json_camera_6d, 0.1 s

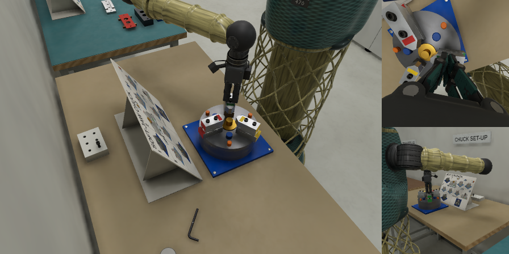R 139 -106 962, -1 66 76, 25 -73 64, 3. Base. Camera 832, 1 -65 -76
{"arm": {"position": [0.139, -0.106, 0.962], "rotation": [-0.968, -0.193, 0.159, 0.250, -0.730, 0.636], "gripper": 0.003}, "base": [0.000, 0.000, 0.000]}

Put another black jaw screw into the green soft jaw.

{"arm": {"position": [0.139, -0.105, 0.963], "rotation": [-0.989, -0.115, 0.092, 0.147, -0.747, 0.649], "gripper": 0.017}, "base": [0.000, 0.000, 0.000]}
